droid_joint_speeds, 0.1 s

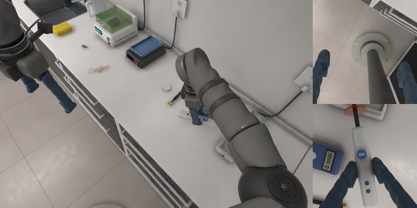R joints 92 26 -96 76 -137 117 -89, 633 -208 962, 4 -25 -97, -99 -15 0, 26. L joints 105 45 -75 123 -115 132 -146, 381 168 1144, 0 0 -100, 0 -100 0, 124. Camera 242 -224 1571, 50 25 -83, 47 -88 2

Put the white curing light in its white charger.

[0.06, 0.49, -0.08, 0.27, 0.12, -0.53, -1.11, 1.00, 0.00, 0.01, 0.00, 0.00, 0.00, 0.00, 0.00, 0.00]
